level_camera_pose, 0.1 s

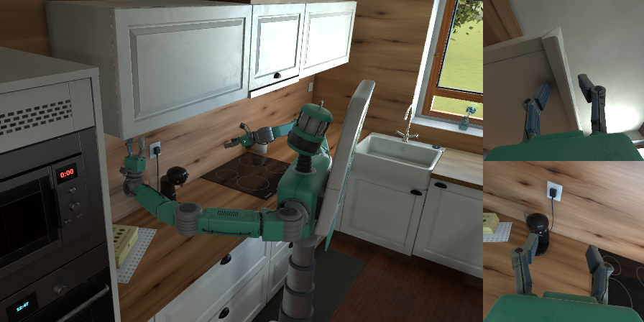R -29 795 2080, -85 39 36, 39 0 92, 79. L -398 593 1571, 6 -99 9, 84 0 -54, 50. Base. Camera 1211, 2 39 92, 100 -4 0
R493699770415539536539500592079 L400648643506401509584500446050 B500500500

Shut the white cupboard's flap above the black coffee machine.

R493699770415539535539500592079 L401657642506401509584500446050
